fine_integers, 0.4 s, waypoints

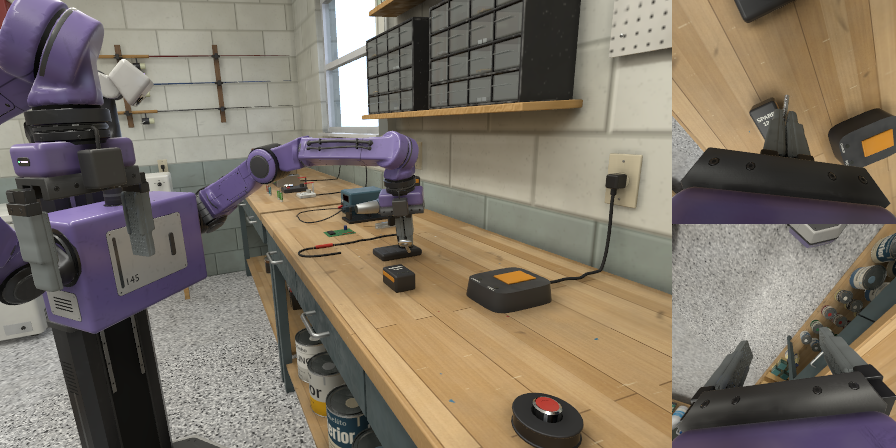R 528 -363 256, 0 0 -100, 0 100 0, 94. L 667 266 105, 4 16 -99, 98 19 7, 6. Camera 937 -610 383, -44 86 -25, 89 44 -6
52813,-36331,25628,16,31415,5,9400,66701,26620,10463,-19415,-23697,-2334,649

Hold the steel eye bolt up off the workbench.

52824,-36324,25625,16,31410,2,9400,59270,24718,9564,-10559,-26651,842,18
